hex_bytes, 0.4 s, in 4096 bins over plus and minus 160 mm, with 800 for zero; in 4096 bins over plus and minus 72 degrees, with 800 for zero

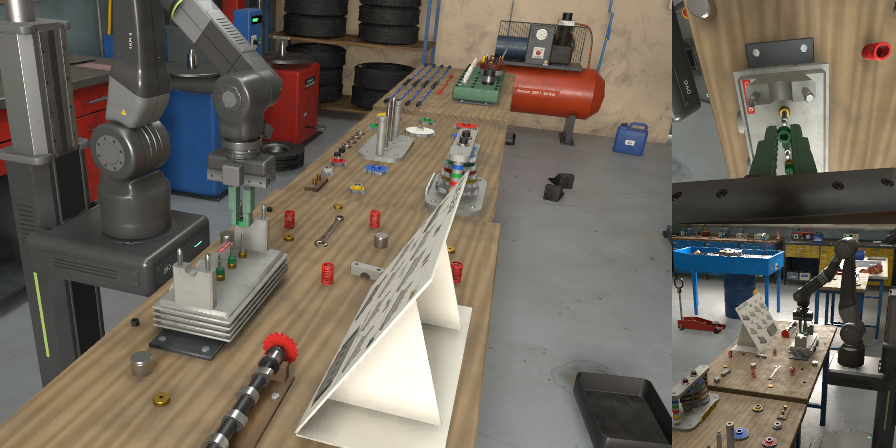R -147 442 1032, 0 100 1, 96 0 -28, 13. Base. Camera 1400, 2 40 92, 100 -5 0

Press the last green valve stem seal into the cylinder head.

7FF80384E800800800FFF800800800
